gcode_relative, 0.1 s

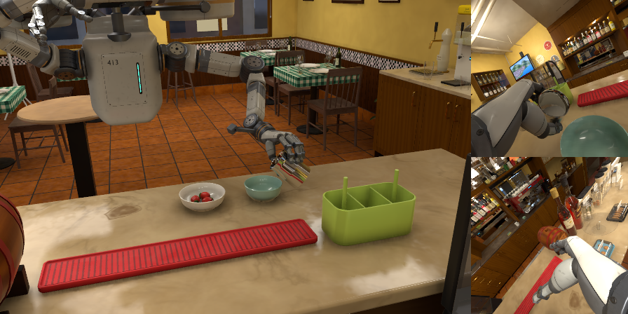R 457 -122 500, 72 50 -48, 47 -86 -19, 96, tips 15 -12 123, 21 106 124, 4 106 125, -13 107 122, -28 104 102. L 547 408 99, 72 3 -69, -66 -30 -69, 59, tips 16 -10 125, 21 -84 125, 4 -86 126, -12 -83 121, -27 -78 110. Camera 1588 -3 559, -90 23 -36, 26 97 -3

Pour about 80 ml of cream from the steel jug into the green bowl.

T2 G91 G1 X0.3 Y-0.6 Z-0.4 A1.8 B-0.5 C0.2 S44.7
